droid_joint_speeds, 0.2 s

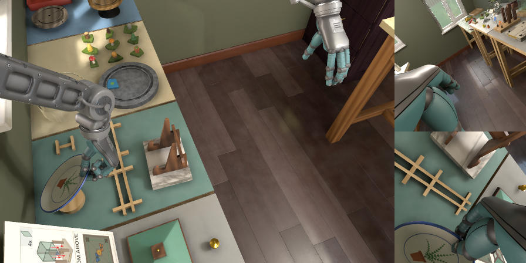R joints 26 93 -104 127 8 -56 39, 78 -494 168, -40 -68 -62, 63 29 -72, 0, tips 16 40 124, 23 54 125, 7 53 124, -10 42 56. L joints 19 15 -34 99 32 -65 -6, 516 19 268, 0 -10 -100, -72 69 -7, 96, tips 15 12 123, 21 -106 124, 4 -106 125, -13 -107 122. Torso joints 751. Base. Camera 481 -668 837, -25 51 -82, 90 43 -1

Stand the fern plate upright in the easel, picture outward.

[-0.15, -0.15, -0.14, 0.25, -1.06, -0.48, 0.39, 1.00, -0.005, 0.005, 0.002, 0.002, 0.009, 0.008, 0.004, 0.000, 0.006, 0.000, 0.005, 0.000, 0.00, 0.00, 0.00, 0.00, 0.00, 0.00, 0.00, 0.00, 0.000, 0.000, 0.000, 0.000, 0.000, 0.000, 0.000, 0.000, 0.000, 0.000, 0.000, 0.000, 0.000, 0.000, 0.000, 0.00]
